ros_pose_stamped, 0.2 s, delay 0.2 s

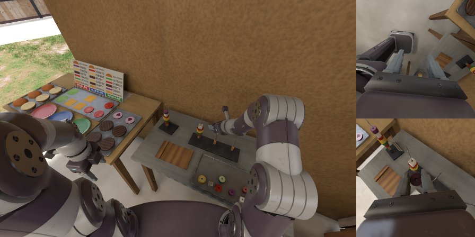R 554 -197 278, 64 29 -71, 42 -91 1, 31. L 245 311 382, 0 0 -100, 100 -9 0, 60. Base. Camera 21 1 908, 68 1 -73, 1 -100 0
right_pose: {position: {x: 0.5538, y: -0.1973, z: 0.2784}, orientation: {x: -0.903, y: -0.202, z: -0.370, w: 0.079}}
right_gripper: {position: 0.0310}
left_pose: {position: {x: 0.2448, y: 0.3107, z: 0.3820}, orientation: {x: -0.739, y: -0.674, z: 0.002, w: 0.001}}
left_gripper: {position: 0.0599}
base: {forward: 0.0000, left: 0.0000, turn_left: 0.000}

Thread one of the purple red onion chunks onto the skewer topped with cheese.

right_pose: {position: {x: 0.5932, y: -0.1604, z: 0.3093}, orientation: {x: -0.902, y: -0.204, z: -0.371, w: 0.083}}
right_gripper: {position: 0.0276}
left_pose: {position: {x: 0.2453, y: 0.3109, z: 0.3818}, orientation: {x: -0.739, y: -0.674, z: 0.002, w: 0.001}}
base: {forward: 0.0000, left: -0.0001, turn_left: 0.000}
